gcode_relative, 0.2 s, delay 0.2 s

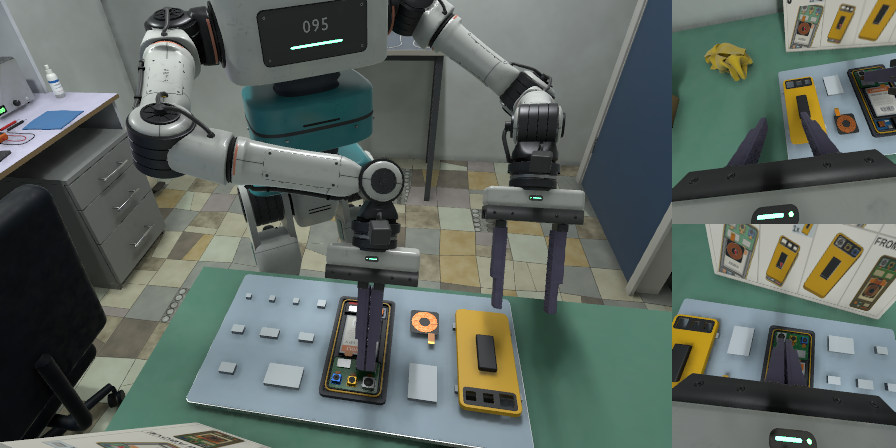R 599 -99 44, 49 -30 -82, -51 -86 0, 1. L 627 140 92, 53 -31 -79, -51 -86 0, 62. Base. Camera 931 -235 585, -74 24 -62, 34 94 -6

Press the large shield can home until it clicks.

T1 G91 G1 X-0.2 Y-0.4 Z-4.7 A0.0 B0.0 C0.0 S0.4
